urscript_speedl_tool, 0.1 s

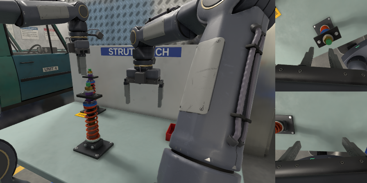R 19 196 561, 0 100 0, 95 0 -33, 110. L -229 99 671, 0 100 0, 52 0 -86, 38. Base. Camera 455, 0 27 96, 100 1 0

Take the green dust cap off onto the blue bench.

speedl(in_tool([0.000, 0.000, 0.000, 0.00, 0.00, 0.00]), a=5) # right
rq_move(0) # right
speedl(in_tool([0.055, 0.057, 0.001, 0.01, -0.01, 0.25]), a=5) # left
rq_move(167) # left
set_base([0.000, 0.000, 0.00])
